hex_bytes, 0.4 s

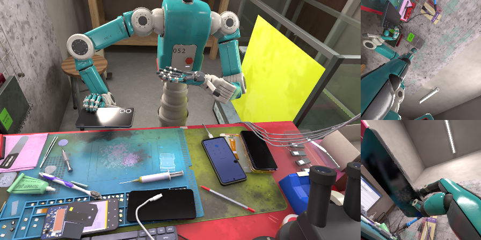R -218 451 494, 2 1 -100, -1 -100 -1, 3, tips 11 23 82, 14 36 83, 4 35 82, -9 34 80, -17 33 72. L 26 271 514, -47 -88 1, 88 -47 0, 20, tips 37 -68 49, 18 -95 64, 3 -101 67, -12 -95 64, -26 -81 57. Camera 1273, 7 68 73, 100 -10 0

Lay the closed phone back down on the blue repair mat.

80B60F8037EA6E27FAFFF800800800800800800800800800800800800800800800800800800800800800B11800800800800800800800800800800800800800800800
